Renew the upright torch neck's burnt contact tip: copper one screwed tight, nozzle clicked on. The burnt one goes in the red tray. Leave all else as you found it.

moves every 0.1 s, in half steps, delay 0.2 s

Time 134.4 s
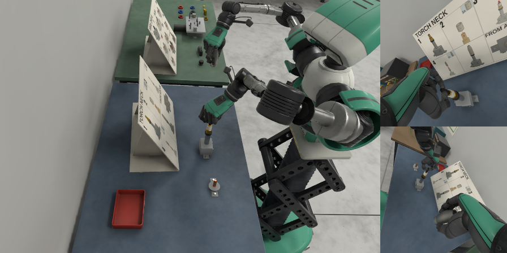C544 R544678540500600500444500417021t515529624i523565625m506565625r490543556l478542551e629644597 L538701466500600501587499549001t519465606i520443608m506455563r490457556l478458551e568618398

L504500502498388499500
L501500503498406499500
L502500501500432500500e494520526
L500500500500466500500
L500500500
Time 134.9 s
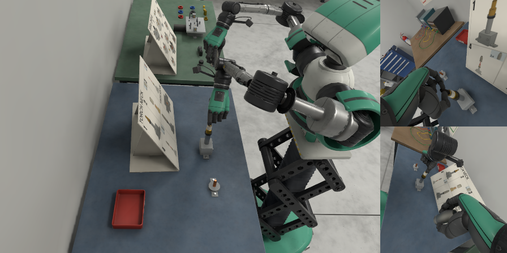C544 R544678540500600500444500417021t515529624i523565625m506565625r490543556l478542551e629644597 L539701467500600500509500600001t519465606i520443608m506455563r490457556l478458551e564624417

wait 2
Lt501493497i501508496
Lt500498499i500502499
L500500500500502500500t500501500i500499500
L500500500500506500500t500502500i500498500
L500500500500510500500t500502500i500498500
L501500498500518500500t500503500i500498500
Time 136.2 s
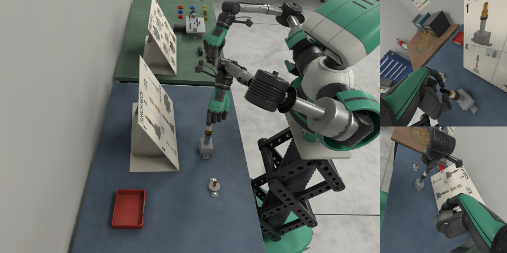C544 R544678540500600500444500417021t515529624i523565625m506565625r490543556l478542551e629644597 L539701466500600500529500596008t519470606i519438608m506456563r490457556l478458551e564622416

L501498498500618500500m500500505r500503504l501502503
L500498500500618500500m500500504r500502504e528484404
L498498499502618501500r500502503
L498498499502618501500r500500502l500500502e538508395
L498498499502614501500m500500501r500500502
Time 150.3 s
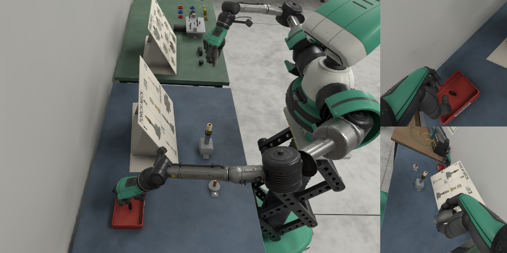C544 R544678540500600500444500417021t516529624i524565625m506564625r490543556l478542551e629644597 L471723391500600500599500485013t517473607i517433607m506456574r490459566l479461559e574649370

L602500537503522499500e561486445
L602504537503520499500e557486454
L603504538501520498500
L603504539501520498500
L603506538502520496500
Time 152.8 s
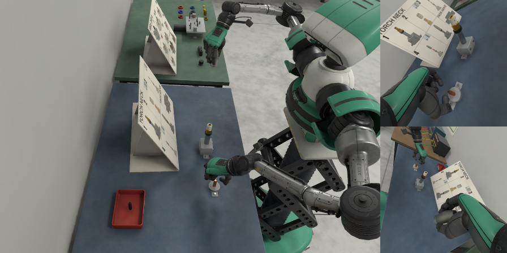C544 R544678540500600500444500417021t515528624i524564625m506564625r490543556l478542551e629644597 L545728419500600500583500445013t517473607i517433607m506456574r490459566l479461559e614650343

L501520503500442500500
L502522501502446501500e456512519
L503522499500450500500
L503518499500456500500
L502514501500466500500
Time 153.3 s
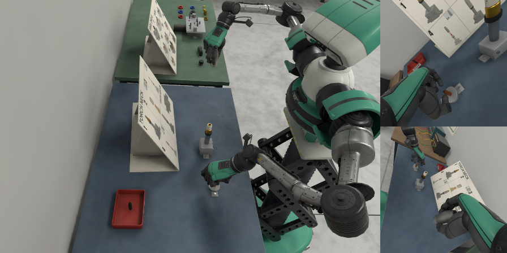C544 R544678540500600500444500417021t515528624i524564625m506564625r490543556l478542551e629644597 L545734419501600501600500494013t517473607i517433607m506456574r490459566l479461559e605654346

L502510501500476500500
L500504500498486499500
hold
L501500498500500500500
hold
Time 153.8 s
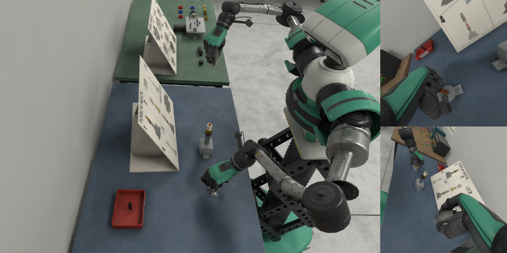C544 R544678540500600500444500417021t515528624i524564625m506564625r490543556l478542551e629644597 L545737419500600500597500522013t517473607i517433607m506456574r490459566l479461559e597657350

hold
L501502498t500497500i500502500
Rt504517495 L501504498t500495500i500505500
L501502498
Li500505500
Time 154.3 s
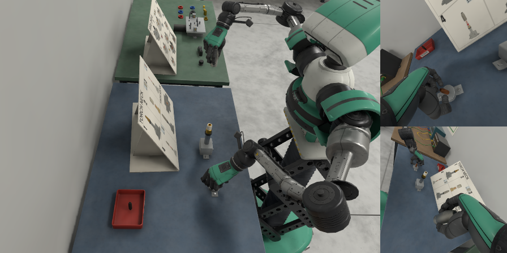C544 R544678540500600500444500417021t515528624i524564625m506564625r490543556l478542551e629644597 L545738419500600500597500522012t517472606i517434607m506456574r490459566l479461559e597657350

Li500505500
Lt500499500i500505500
Lt500498500i500505500
Lt500497500i500505500
Lt500499499i500502499
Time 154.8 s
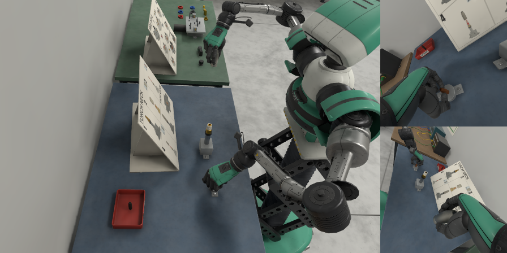C544 R544678540500600500444500417021t516528624i524564625m506564624r490543556l478542551e629644597 L545738419500600500597500522003t517467607i518441608m506456574r490459566l479461559e598657350

Lt501495497i501505496m500500498r500500498l500500499
Lt502491495i502509494m500500497r500500497l500500497
Lt502489494i502510494m500500497
Lt501489495i502511494m500500497r500500497l501500497
Rt501518495 Lm500500497r500500497
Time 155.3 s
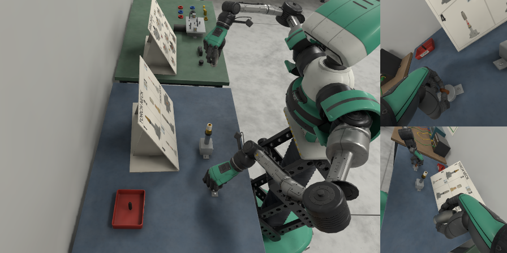C544 R544678540500600500444500417021t516528624i524564625m506564624r490543556l478542551e629644597 L545738419500600500597500522001t517466606i519444607m507456572r490459564l479461558e598657350

Lm500500497l501499498
Lm500500497r500500497l500500498
L500494500500496500500
L500482500500490500500m500500497r500499497l500500498
L500468500500484500500
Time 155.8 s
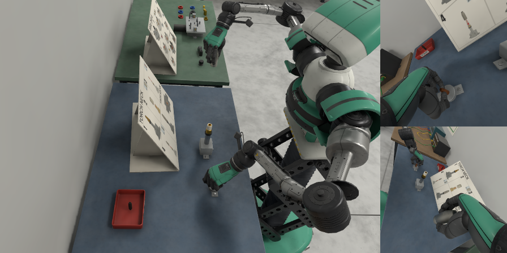C544 R544678540500600500444500417021t515528624i524564625m506564625r490543556l478542551e629644597 L545738419500600500597500522000t517465606i519443608m507456567r490460560l479460554e598657350

L502454501500478500500
L499434508500468500500m500499498r500499499l500499499e472482515
L496412520500458500500e449470529
L495398535498454499500
L494396543499452497500r499499499l500499499
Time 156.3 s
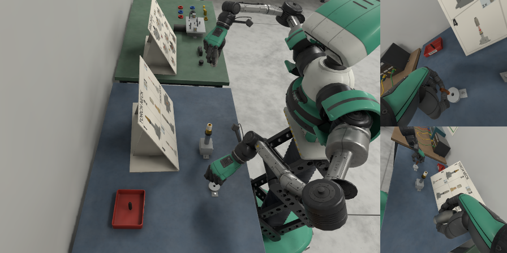C544 R544678540500600500444500417021t515528624i524564625m506564625r490543556l478542551e629644597 L545728419500600501592500539000t517465606i519444608m507456564r490459557l479460552e595655351

L493398549501452498500e425458567
L494398552501454498500e431430575
L492408562499452497500e433414591
Re498500499 L490426578499450497500e436412614
L487452596498448499500e445420631
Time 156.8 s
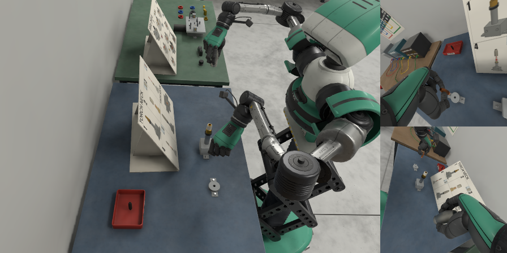C544 R544678540500600500444500417021t515528624i524564625m506564625r490543556l478542551e629644597 L543701430500600501567499574001t517465606i519444608m507455563r490457556l478458551e577644366

L486478609498450499500e457432642
L487496607501452498500e475444643
L489502597500452500500e492452633
L492510574500456500500e501468608
L495516545502466501500e505482573
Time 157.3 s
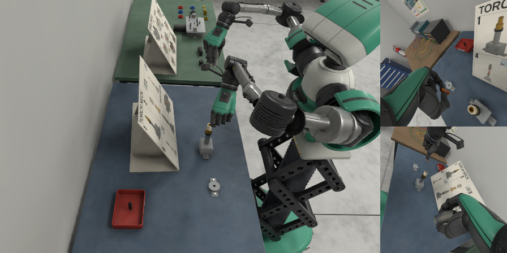C544 R544678540500600500444500417021t515528624i524564625m506564625r490543556l478542551e629644597 L540690455501600500527500596001t517465606i519444608m507455563r490457556l478458551e565624400

L498516521502478501500e503494540
L500508506502490501500
hold
hold
hold
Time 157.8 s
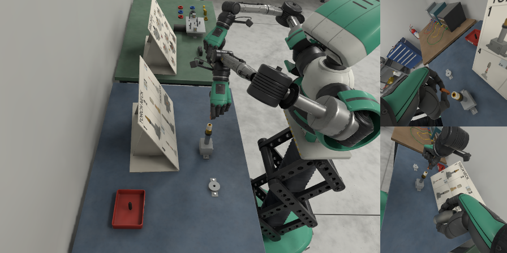C544 R544678540500600500444500417021t515528624i524564625m506564625r490543556l478542551e629644597 L539694467500600499500501600001t517465606i519444608m507455563r490457556l478458551e565620418

L498508499
L496516498
L498520499
L500520500t502490495i503512492
L500518500
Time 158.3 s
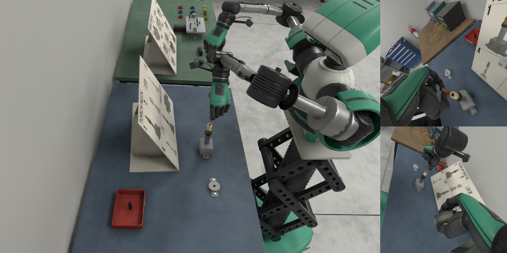C544 R544678540500600500444500417021t515528624i524564625m506564625r490543556l478542551e629644597 L539695467500600500500500600001t517465606i519444608m507455563r490457556l478458551e565621418

L500512500
L500508500
L501506498
L503504499
L503504497
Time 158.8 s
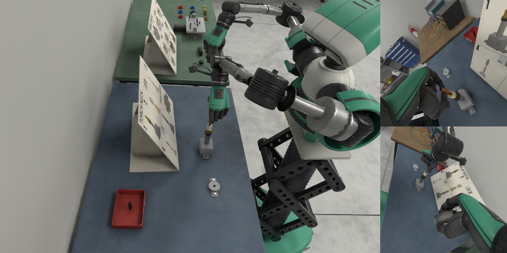C544 R544678540500600500444500417021t515528624i524564625m506564625r490543556l478542551e629644597 L538699467500600500500500600001t517465606i518444608m507455563r490457556l478458551e564623419

L503506499
L501506498
L500504500
L500504500
hold
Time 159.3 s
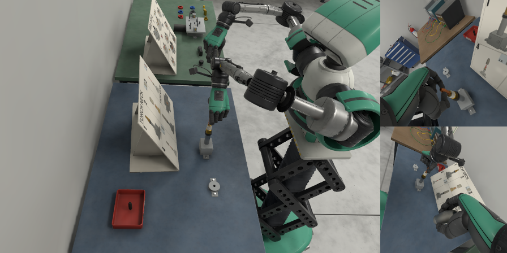C544 R544678540500600500444500417021t515528624i524564625m506564625r490543556l478542551e629644597 L539701466500600500500500600001t517465606i518444608m507455563r490457556l478458551e564624419

Rt503518495i498490497
hold
hold
L500502500501506498500
L500502500501512498500
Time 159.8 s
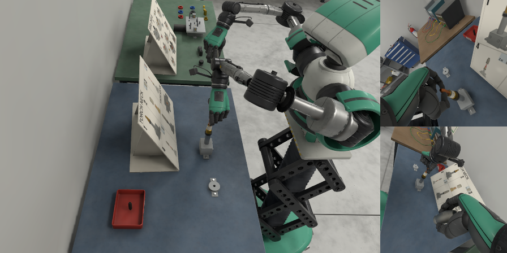C544 R544678540500600500444500417021t516528624i524564625m506564625r490543556l478542551e629644597 L539702466500600500500500600001t517466606i519444608m507455563r490457556l478458551e564624419

L500502500500522500500
L500502500500530500500
L500502500500542500500e505484487
L500502500500552500500
L500500500500554500500
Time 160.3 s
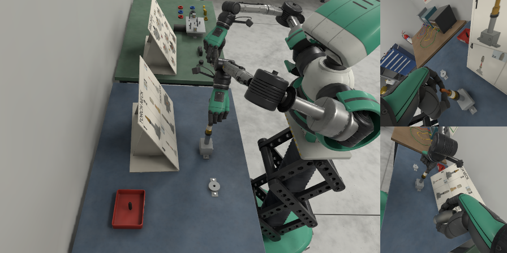C544 R544678540500600500444500417021t516528624i524564625m506564625r490543556l478542551e629644597 L539702466500600500515500599001t518466606i519444607m507455563r490457556l478458551e564623418

L500498500501548498500
L500496500501534498500
L500492500500520500500
L502490501501512503500e507486494
L502488501
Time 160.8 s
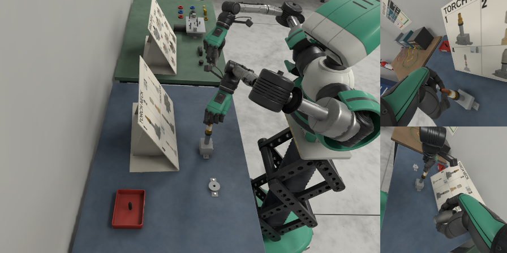C544 R544678540500600500444500417021t516528624i524564625m506564625r490543556l478542551e629644597 L539702466501600500554500584001t518466606i519444608m507455563r490457556l478458551e565619412

L502490501500502500500
hold
hold
L499496502500514500500
L500500500500530500500t501487494i503513492
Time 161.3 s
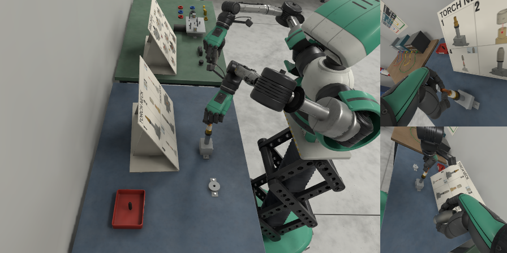C544 R544678540500600500444500417021t516528624i524564625m506564625r490543556l478542551e629644597 L539701466500600500559500581001t518465607i519444608m507455563r490457556l478458551e566617411

L500500500502546501500
L500500500502562501500e512484453
L500500500500584500500
L499498502500602500500e525488417
L501498503500610500500
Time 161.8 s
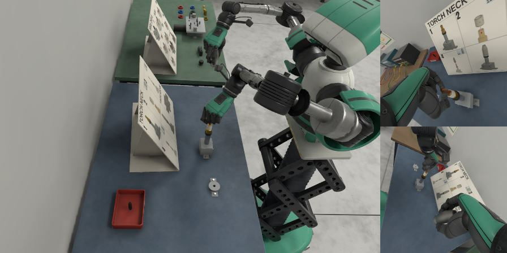C544 R544678540500600500444500417021t516528624i524564625m506564625r490543556l478542551e629644597 L538701466500600500581500558001t518465607i518444608m507455563r490457556l478458551e568615405

L502498501500612500500e533510401
L502500501500608500500
L504500502500604500500e533508434
L504500500501588498500e528492464
L506500500501572498500
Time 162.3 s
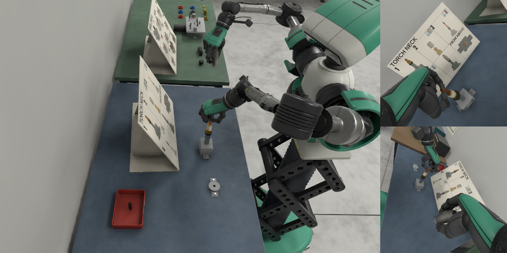C544 R544678540500600500444500417021t516528624i524564625m506564625r490543556l478542551e629644597 L537701466500600500594500465000t518465607i518444608m507455563r490457556l478458551e575616382

L504500500500562500500
L504500500500560500500e495548470
L504500502501562498500e486588460
Rt501518495 L504500500501566498500i503514491e485604464
Re500500500 L504498500501568498500e482606482
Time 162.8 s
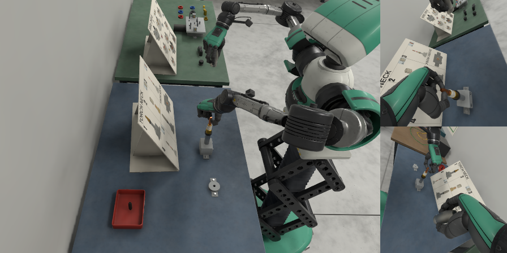C544 R544678540500600500444500417021t516528624i524564625m506564625r490543556l478542551e629644597 L537701467499600499550500413000t517464607i518443609m507455563r490457556l478458551e578619374

L504500500498582499500e473600508
L504500500498600499500
L504500500499610497500
L504500500499614497500e454528581
L505500498501614498500
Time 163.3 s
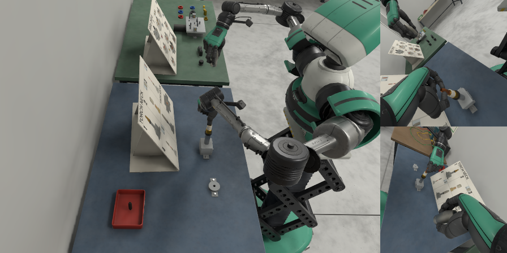C544 R544678540500600500444500417021t515528624i524564625m506564625r490543556l478542551e629644597 L537701467499600499480499402000t518464607i519443609m507455563r490457556l478458551e572644373

L505500498500612500500e460504598
L503500497498612499500e471490598
L503500497497612501500
L503500497499612502500e486484587
L503500497499612502500e493474575
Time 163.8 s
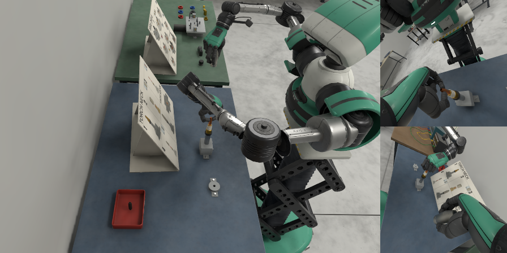C544 R544678540500600500444500417021t515528624i524564625m506564625r490543556l478542551e629644597 L538701468500600501406501467000t517464607i519443609m507455563r490457556l478458551e561648397

L502498496497598501500e498468559
L502498496497578501500
L499498497498546499500e503486520
L499498497500518500500
hold
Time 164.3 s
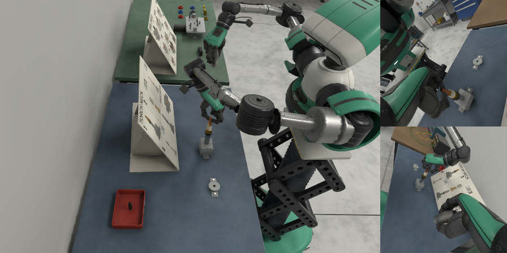C544 R544678540500600500444500417021t515528624i524564625m506564625r490543556l478542551e629645597 L539701468500600500417500555000t517465607i519444608m507455563r490457556l478458551e560642414

hold
L500500500500500500500
hold
hold
Rt503518495
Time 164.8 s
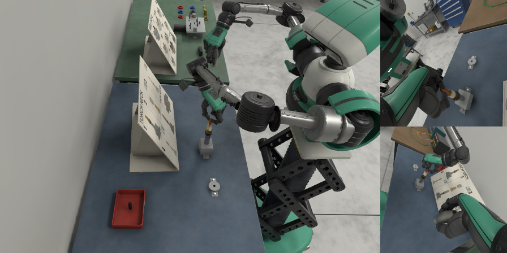C544 R544678540500600500444500417021t515528624i524564625m506564625r490543556l478542551e629644597 L539701467500600499422501562000t517465607i519444609m507455563r490457556l478458551e560641416

Lt501489493
Lt500494497i501507496
L498500499502498501500t500500501i500500501
L498498499502496501500t500501500i500499500
L500500500500494500500t500502500i500498500
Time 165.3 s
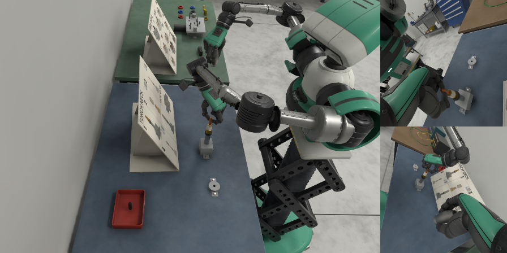C544 R544678540500600500444500417021t515528624i524564625m506564625r490543556l478542551e629644597 L539701467500600499422501562001t517465607i518444608m507455563r490457556l478458551e560641416

L500500500500492500500t501502499i500498499
L500500500500486500500t501503500i500497499
L498500499500470500500t500504499i499494499m500501505r500502503l500501501
L500500500500450500500t500502500i499496500m500502507r500502506l501502505
L500498500502424501500m500502507r500502506l500501504e502502458
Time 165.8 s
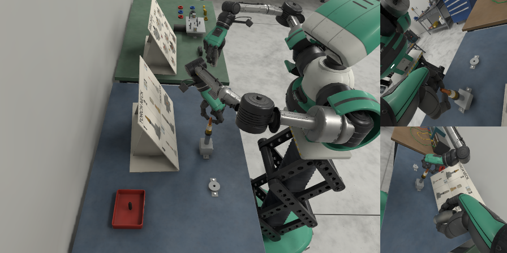C544 R544678540500600500444500417021t515528624i524564625m506564625r490543556l478542551e629644597 L539701468500600500416500554006t518469607i518440608m507455563r490458556l478458551e560642415

L498498499502400501500m500500506r500500503l501502504
L497498497500386500500t500500499r500500502l501501504e510504418
L499500497503382499500m500499503r500500502l501501504
L499498497503382499500r500500502l500500502e528494395
L499498497502382501500i500500499r500500502l500500501
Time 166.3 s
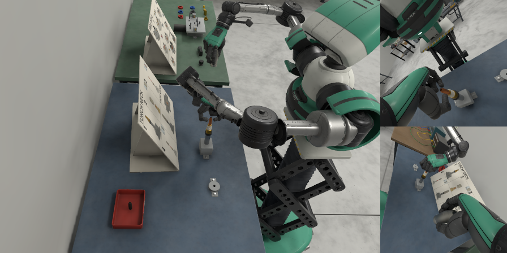C544 R544678540500600500444500417021t515528624i524564625m506564625r490543556l478542551e629644597 L538701468500600499403499475008t518470607i518436608m507457573r490460563l479461558e561644402

L499498497502382501500r500500502e544476401
L502496496504382502500
L502496496504390502500e547452431
L503496499504406502500
L502498501502416501500
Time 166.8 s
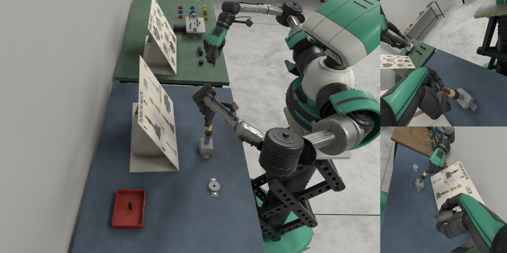C544 R544678540500600500444500417021t515528624i524564625m506564625r490543556l478542551e629644597 L538701467500600499477499403009t518470606i518436607m507456574r490460566l478461559e570639377

L502498501502426501500e525422502
L503498499502434501500
L503498497500440500500e515430526
L504500500501440498500e505472515
L503500499500432500500e492518499
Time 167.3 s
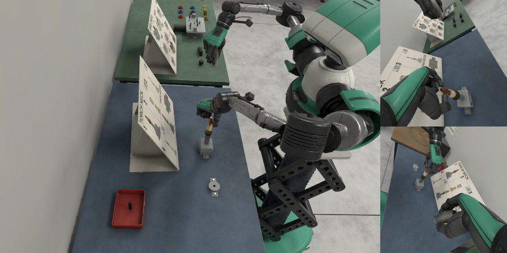C544 R544678540500600500444500417021t515528624i524564625m506564625r490543556l478542551e629644597 L538701467500600500546500411009t518470606i518436607m507456574r490460566l478461559e578621373

L500498500500420500500e477554493
L498496499500410500500
L498498499500398500500
L501500503499388502500
L501500503499382502500e455496600
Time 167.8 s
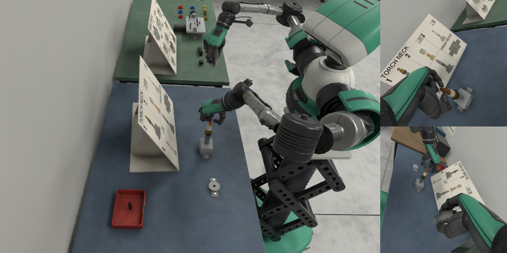C544 R544678540500600500444500417021t515528624i524564625m506564625r490543556l478542551e629644597 L538701466501600500592499462009t518470606i518436607m507456574r490460566l478461559e575624375

L502500501498380499500e461496612
L502500501498380499500e470498611
L504500502499382497500
L506500502499382497500e481526585
L504500500497384497500e489518575
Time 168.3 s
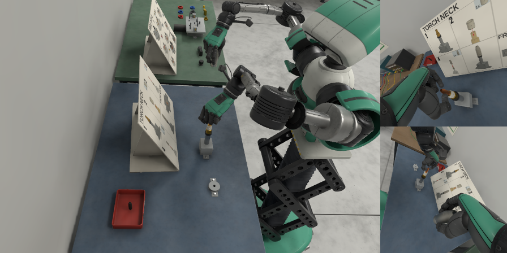C544 R544678540500600500444500417021t515528624i524564625m506564625r490543556l478542551e629644597 L538701466499600501578500563009t518470606i518436607m507456574r490460566l478461559e565623400

L504500502497402497500e501492567
L504500502499426497500e506484550
L504498502501458498500
hold
hold
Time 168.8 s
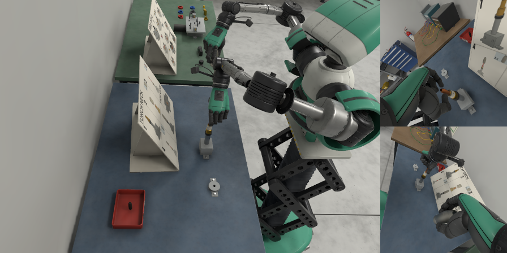C544 R544678540500600500444500417021t515528624i524564625m506564625r490543556l478542551e629644597 L539701467499600500503500600009t518470606i518436607m507456574r490460566l478461559e563625418

hold
L500502500t500497500i500502500
Lt500495500i501505500
hold
L500500500500502500500i501505500
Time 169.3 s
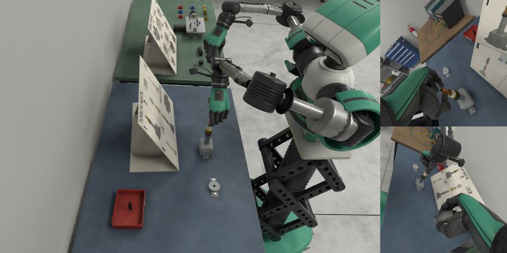C544 R544678540500600500444500417021t515528624i524564625m506564625r490543556l478542551e629644597 L539701467500600500500500600007t518469606i518437608m507456574r490460566l478461559e563625418

Lt500503500i500505500
L501500498500502500500t500503500i499500500
L501500498500504500500t500497498i500503498m500500499r500500499
L500500500500506500500t501491496i502507495m500500497r500500497l501500497
L500498500500510500500t501490495i502509495
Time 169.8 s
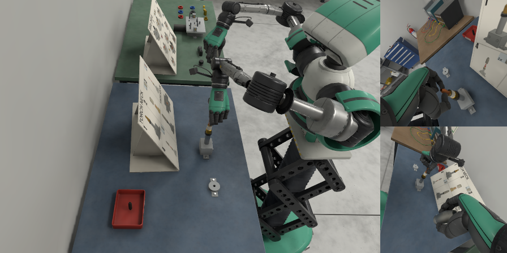C544 R544678540500600500444500417021t515528624i524564625m506564625r490543556l478542551e629644597 L539701467500600500502500600004t518468606i518442608m507456574r490460566l478461559e563625418

L500498500500518500500m500500497r500500497
L500498500500538500500t501490496i501511495m500500497r500500497l501499497
L500498500500560500500t501490495m500500497
L499498497500586500500t501489495i502512494m500500497r500500497l500499498e512468464
L501498498500606500500m500500497r500499497l500500498
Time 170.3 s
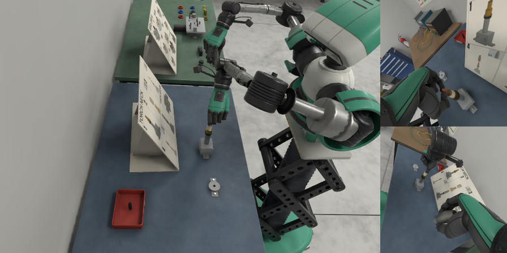C544 R544678540500600500444500417021t515528624i524564625m506564625r490543556l478542551e629644597 L539701466501600500524500597000t517465606i518443607m507456569r490460561l479461555e564624417

L500498500500616500500m500500497l500500498e520466428
L499500502502618501500t502489494i500512493m500500497r500499498l500499498
L499500502502618501500
L501500503500616500500m500499498r500499498e533498397
L501500503500616500500
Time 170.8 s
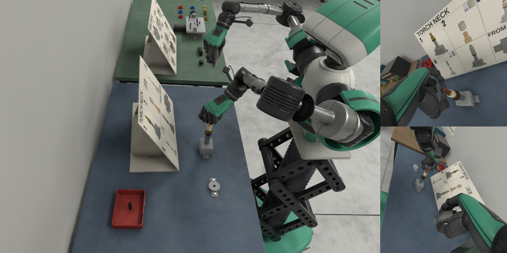C544 R544678540500600500444500417021t515528624i524564625m506564625r490543556l478542551e629644597 L538701466500600500594500533000t517464606i523444608m507456564r490459558l478460552e568616401

L503500503500614500500e538512412
L503500503502598501500t504489494i498512492r500498499l500499499e533502440
L506500502501580498500
L506500500501568498500e515492484
L503500499500564500500
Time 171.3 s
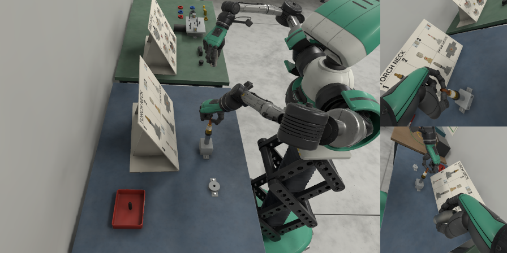C544 R544678540500600500444500417021t515528624i524564625m506564625r490543556l478542551e629644597 L537701466500600500579500439000t517464606i520443608m507455563r490457556l478458551e577617378

L502498501502562501500e496546473
L502498501500562500500e486594460
L502498501501562498500e482608469
L502500501501572498500e478614491
L503500499500588500500
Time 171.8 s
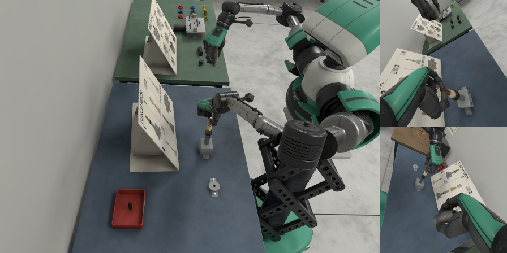C544 R544678540500600500444500417021t515528624i524564625m506564625r490543556l478542551e629644597 L537701467499600500532500405000t518464606i518443608m507455563r490457556l478458550e577626371

L503500499498602499500
L502500501498612499500
L504500500501618498500
L504502500501618498500e455516600
L504502500498618499500e464494604
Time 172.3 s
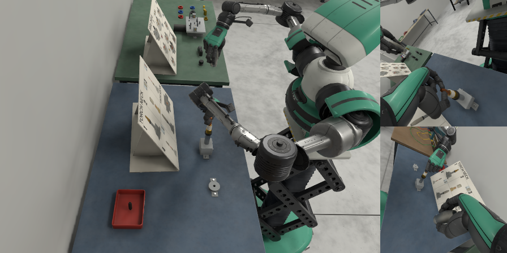C544 R544678540500600500444500417021t515528624i524564625m506564625r490543556l478542551e629644597 L538701468500600500446500416001t518465606i518443608m507455563r490457556l478458550e569647378

L504502500499618502500e470484606
L503502499499620502500
L503500497497620501500e487486590
L503500499497608501500e497464572
L501500498497588501500
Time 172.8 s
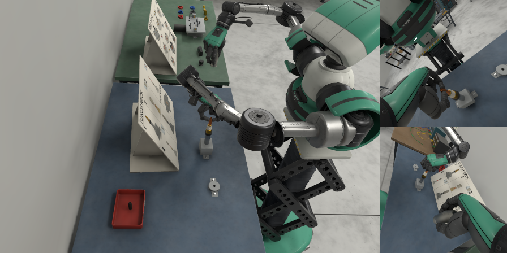C544 R544678540500600500444500417021t515528624i524564625m506564625r490543556l478542551e629644597 L539701468501600501400500509001t518465606i518443608m507455563r490457556l478458550e560647404

L501500498499560502500
L501500498499530502500
hold
hold
hold
